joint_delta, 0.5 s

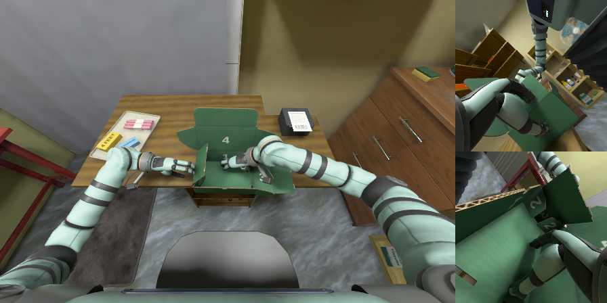R joints 46 41 -55 112 73 -64 -2, 416 -29 773, 16 1 -99, 10 99 3, 81, tips 13 -8 102, 18 82 106, 3 90 105. L joints 12 37 -9 106 138 -87 -51, 369 139 837, -2 -67 -74, 2 74 -67, 49, tips 13 -6 104, 18 -67 105, 4 -69 105. Torso joints 210. Base. Head 0 48. Camera 153 3 1317, 54 0 -84, 0 -100 0

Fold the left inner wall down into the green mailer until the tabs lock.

R500494493489495495497486t500502501i503492502m500500500 L565522407586283561655508t500500500i500494500m499491501
